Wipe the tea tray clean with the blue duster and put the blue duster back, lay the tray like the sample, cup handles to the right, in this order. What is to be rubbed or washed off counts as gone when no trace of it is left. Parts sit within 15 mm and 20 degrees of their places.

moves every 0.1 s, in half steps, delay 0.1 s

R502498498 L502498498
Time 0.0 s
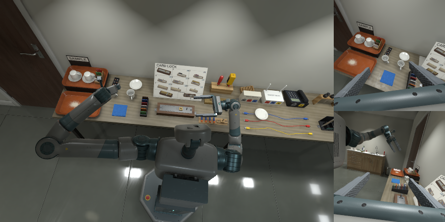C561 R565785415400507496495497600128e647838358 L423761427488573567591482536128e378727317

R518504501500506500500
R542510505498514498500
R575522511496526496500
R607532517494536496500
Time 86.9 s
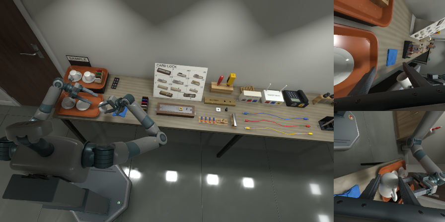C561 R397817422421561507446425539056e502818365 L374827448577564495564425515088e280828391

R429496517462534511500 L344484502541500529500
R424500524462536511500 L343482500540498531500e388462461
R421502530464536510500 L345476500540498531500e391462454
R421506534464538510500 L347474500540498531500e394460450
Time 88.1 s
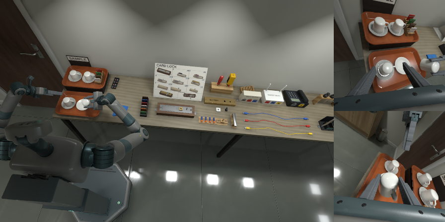C561 R361823439420556523499461592056e467833377 L309815450541579545591465479088e235809367

R442524545470542510500 L416458507537498527500e451468443
R447526539470542510500 L414454507539498529500e451468439
R453528538470544510500 L414450509541498529500e456468438
R459526533472544511500 L426452509537498527500
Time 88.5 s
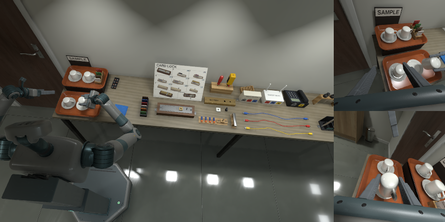C561 R352827446423556531522477595056e454838377 L296809452529574561595483475088e227804357

R468526530472544513500 L442460509531498522500
R477524523474540511500 L461470505522498517500
R486522518478536511500
R493518511483528508500
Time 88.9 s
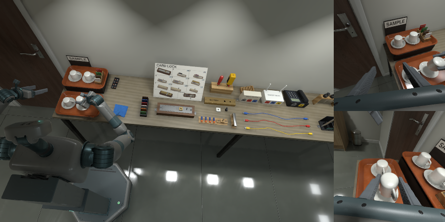C561 R347831451428557540544493590056e443842373 L286803453520566572597498475088e223801351

hold
hold
hold
hold
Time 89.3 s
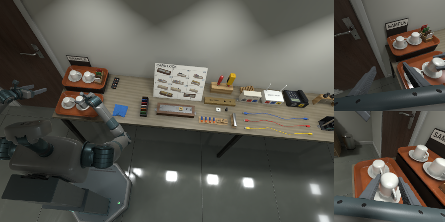C561 R346833452430557543553500585056e440843372 L286803453519565573597500475088e223801351

hold
hold
hold
R504496499 L504498497
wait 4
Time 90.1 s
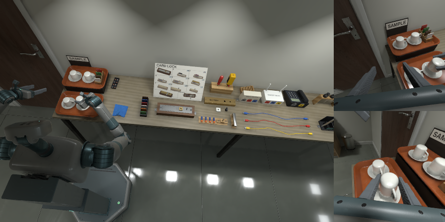C561 R346833452430557543553500585056e441843372 L286803453519565573597500475088e223801351

R502514496
R502530496
R502542496
R502542498
R502538498
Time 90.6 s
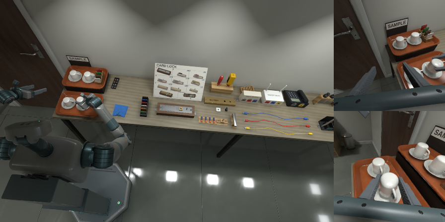C561 R346838452430557543553500585056e442845369 L286803453519565573597500475088e223801351

R500532498
R500520498
hold
hold
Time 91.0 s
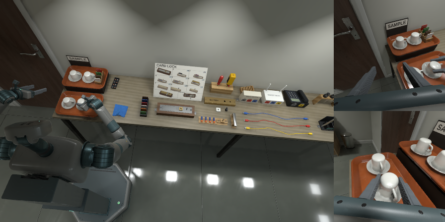C561 R346843452430557543553500585056e442846367 L286803453519565573597500475088e223801351

R502500496
hold
hold
R502498498500500500540
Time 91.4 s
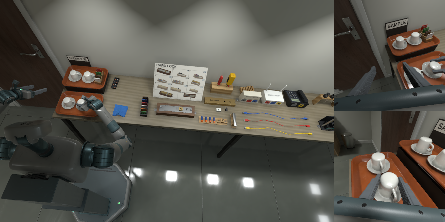C561 R346843452430557543553500585056e442846367 L286803453519565573597500475088e223801351

R500498498500500500540
R500498498500500500540
R500498498500500500516
hold
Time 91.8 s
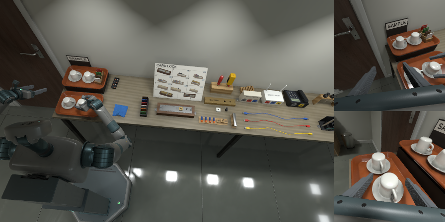C561 R346843452430557543553500585113e442846367 L286803453519565573597500475088e223801351

hold
R504494499
R511476493e499498506
R518458488e503494510
R524444485e506490515
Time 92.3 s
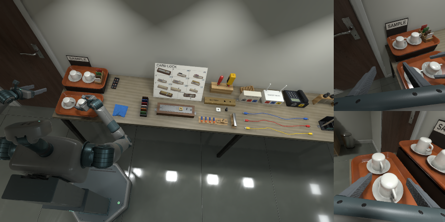C561 R347841451430557543553500585113e442846367 L286803453519565573597500475088e223801351

R528440485
R542444489
R561448494500502500500
R591452500500512500500
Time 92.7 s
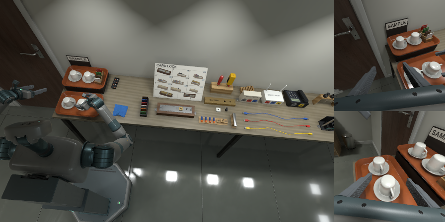C561 R353832450431557543553500585113e446844370 L286803453519565573597500475088e223801351

R618454505500520500500
R640458510500526500500e569496485
R650462511498528500500
R654468514498528500500
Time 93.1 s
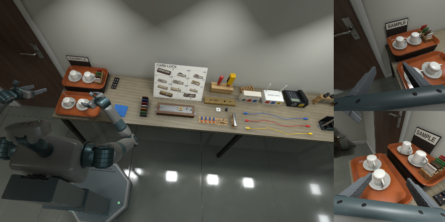C561 R372826451436558551563500578113e456843368 L286803453519565573597500475088e223801351

R655474516500528498500
R657478516500528498500
R657478518500528498500e579486470
R657480518500526500500e575484467
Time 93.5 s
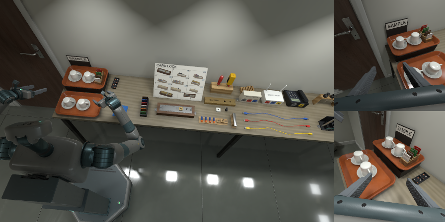C561 R396822454445558560574500568113e470841364 L286803453519565573597500475088e223801351

R657482518500526500500
R659484519498528500500
R657482518498530500500
R659484519498530498500
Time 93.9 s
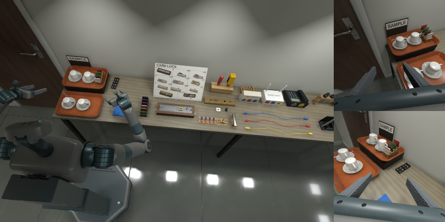C561 R421819457454559567583501556113e481838358 L286803453519565573597500475088e223801351

R659484519500532498500e558482469
R659486521500534498500e552482470
R659486521500536498500e544484471
R661486521500540498500e539482477
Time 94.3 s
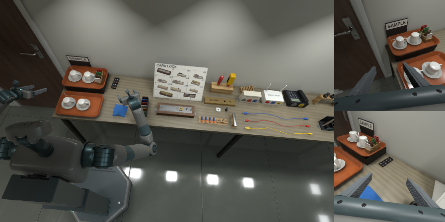C561 R445817460467559573591500541113e490835353 L286803453519565573597500475088e223801351

R657486518500542498500e533484482
R637486516500536500500e528484487
R611486512500526500500e525484493
R584490509
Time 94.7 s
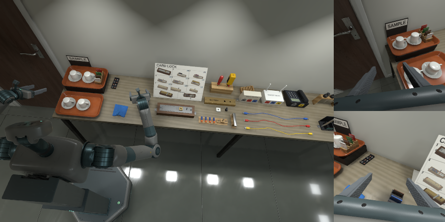C561 R467816463481560578597500523113e495833350 L286803453519565573597500475088e223801351

R562492506
R538494503
R520496501
hold
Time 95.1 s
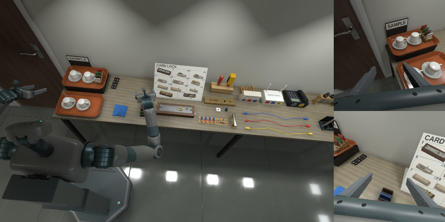C561 R475815464484560579598500520113e498831349 L286803453519565573597500475088e223801351

hold
hold
hold
B501496500
B501491500
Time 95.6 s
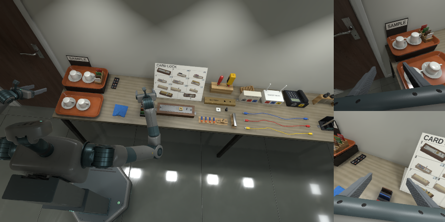C561 R475815465484560579598500520113e499831349 L286803453519565573597500475088e223801351

B502484500
B503477500
B504470500
B504465500
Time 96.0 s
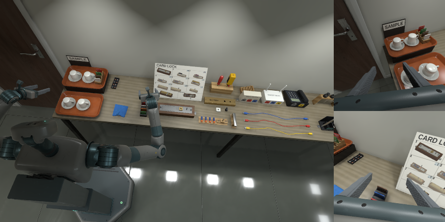C561 R484815465484560579598500520113e508831350 L295803454519565573597500475088e232801352

B505459500
B506454500
B507449500
B507444499
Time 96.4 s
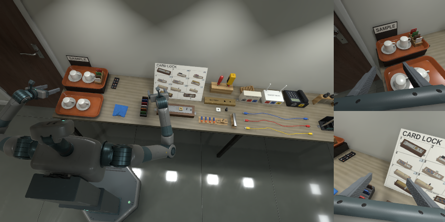C561 R504815466484560579598500520113e527831351 L315803455519565573597500475088e252801353

B507439499
B508436499
B509433500
B509430500
